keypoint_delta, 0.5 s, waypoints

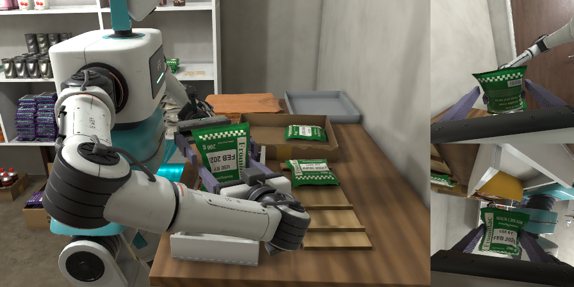R 13 372 714, -33 9 94, -94 -1 -33, 97. L 10 343 727, 33 0 -94, -94 0 -33, 128. Base. Camera 560, -1 40 91, 100 3 0

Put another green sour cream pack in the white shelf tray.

R500476497494549489514595475 L501476555498567510498569510 B500500500
